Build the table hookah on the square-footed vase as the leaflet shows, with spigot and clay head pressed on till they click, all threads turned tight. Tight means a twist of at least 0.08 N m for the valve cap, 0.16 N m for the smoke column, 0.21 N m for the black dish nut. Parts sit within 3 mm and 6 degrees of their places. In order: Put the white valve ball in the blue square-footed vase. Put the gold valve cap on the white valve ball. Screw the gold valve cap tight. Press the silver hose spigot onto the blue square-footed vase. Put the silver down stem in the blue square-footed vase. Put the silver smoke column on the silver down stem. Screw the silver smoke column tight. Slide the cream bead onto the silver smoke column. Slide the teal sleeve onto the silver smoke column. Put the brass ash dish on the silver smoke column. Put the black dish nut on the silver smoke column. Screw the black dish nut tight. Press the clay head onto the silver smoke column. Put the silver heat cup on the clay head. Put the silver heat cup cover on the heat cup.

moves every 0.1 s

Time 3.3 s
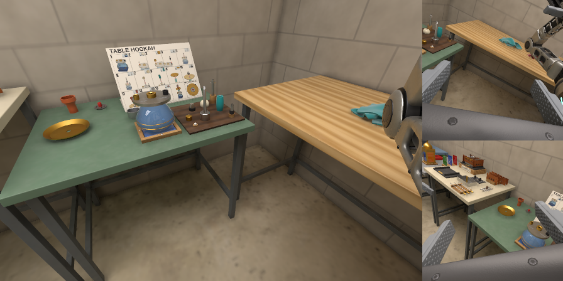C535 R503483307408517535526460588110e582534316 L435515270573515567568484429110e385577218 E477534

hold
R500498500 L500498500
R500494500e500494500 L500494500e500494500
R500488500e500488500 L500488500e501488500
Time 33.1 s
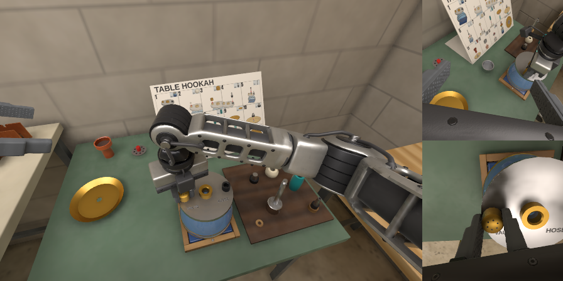C543 R482604310500600500595500532026e552560299 L427550310558557558570500429110e387580241 E500543

R501500500500557500500e500501500
R501500500500557500500e501497501
R501500500499557500500
R501500500499555500500e501498501
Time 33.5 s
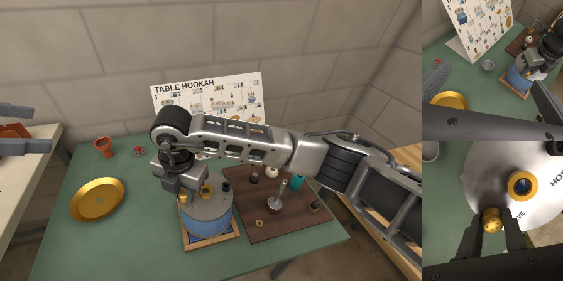C543 R482605310500600500587500450026e552561298 L427550310558557558570500429110e387580241 E500543

R501500500500549500500
R501500500500540499500
R501500499500524499500
hold
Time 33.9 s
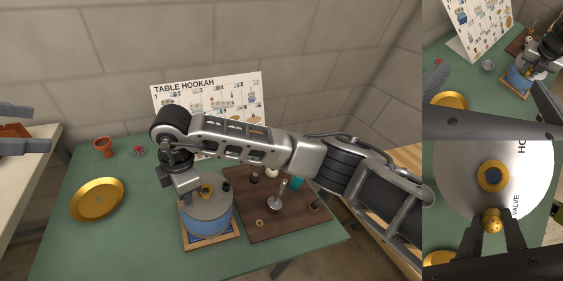C543 R482604310500600500548500412026e552561298 L427550310558557558570500429110e387580241 E500543

hold
hold
R501500500500500500512
hold
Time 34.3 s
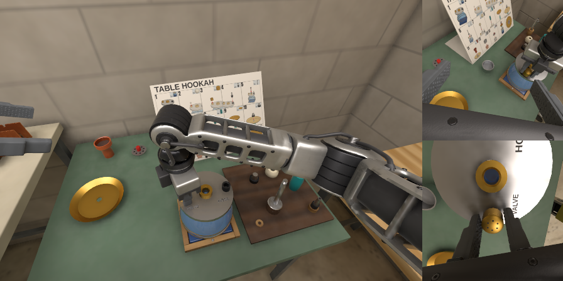C543 R482604310500600501544501410038e552561298 L427549310558557558570500429110e387580241 E500543

hold
hold
R499500499500491500500
R499500499500476500500
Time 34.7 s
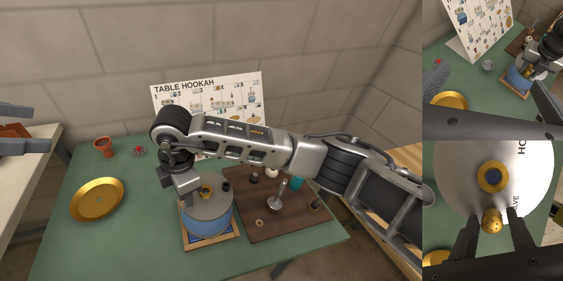C543 R482604310500600500553500415038e552561298 L427549310558557558570500429110e387580241 E500543

R499500500500461500500
R500500501500450500500
R500500500500445500500
R500500500500443500500
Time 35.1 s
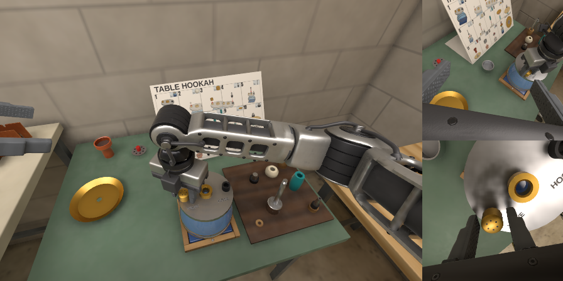C543 R482604310500600500593500463038e553557300 L427550310558557558570500429110e387580241 E500543

R500500500500443500500
R500500500500443500500
R500500500500443500500
R499500500500443500500
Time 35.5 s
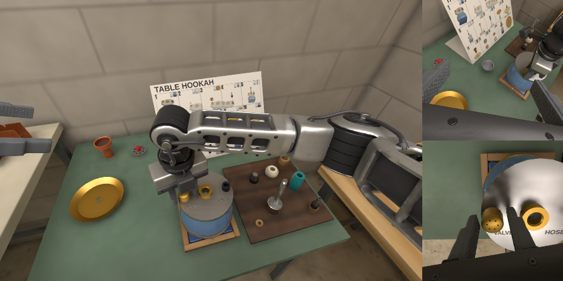C543 R482605310500600500589500545038e553552302 L427549310558557558570500429110e387580241 E500543

R500500500500443500500
R500500500500443500500
R500500500500443500500
R500500500500443500500
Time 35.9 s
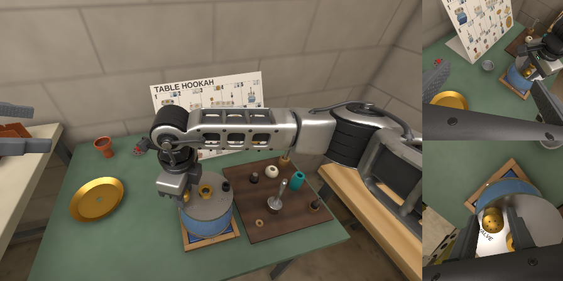C543 R482605310500600500515500599038e553548303 L427549310558557558570500429110e387580241 E500543

R500499500500442500500
R500500500499442500500
R500500500500443500500
R500500500500443500500
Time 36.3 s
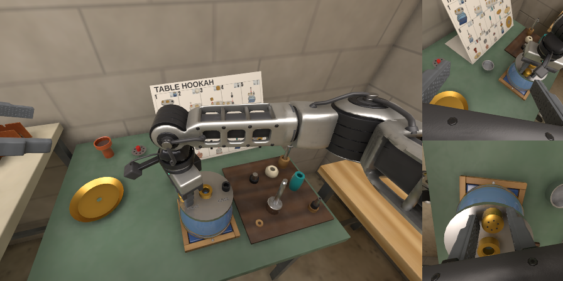C543 R482604310500600500435500576038e553545303 L427550310558557558570500429110e387580241 E500543

R500500499500443500500
R500500500500443500500
R500500500499443500500
R500500500499443500500
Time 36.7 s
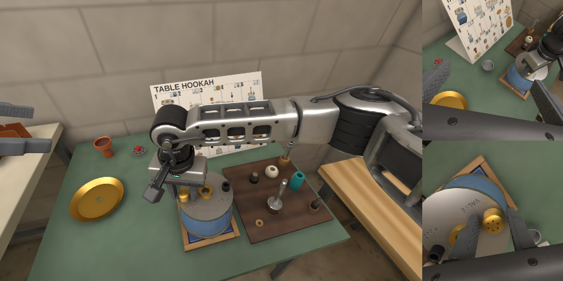C543 R482605310500600499400500502038e553542304 L427549310558557558570500429110e387580241 E500543

R500500500500443500500
R500500500500443500500
R500500500500447500500
R500500500500454500500
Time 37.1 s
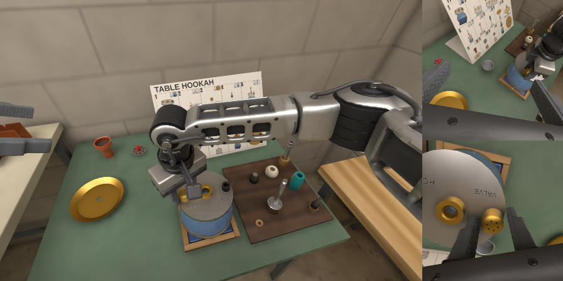C543 R482605310500600500429500430038e553540304 L427550310558557558570500429110e387580241 E500543

R500500500500468500485
R500500500500485500500
hold
hold
